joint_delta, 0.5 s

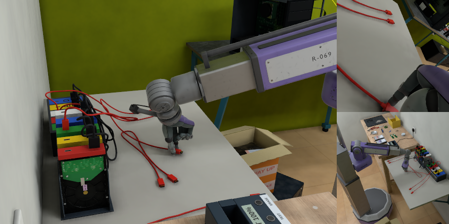R joints 32 72 108 -28 -92 120, 438 -351 18, 1 9 -100, -86 -51 -5, 0, tips 15 40 122, 16 64 123, 6 34 81, -8 29 70, -16 30 61. Torso joints 704. Base. Camera 1020 436 604, -52 -74 -43, -82 57 2

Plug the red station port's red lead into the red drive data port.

R500530491498473485500t501515493i502487497m500498493r500500495l500501497 B500500500
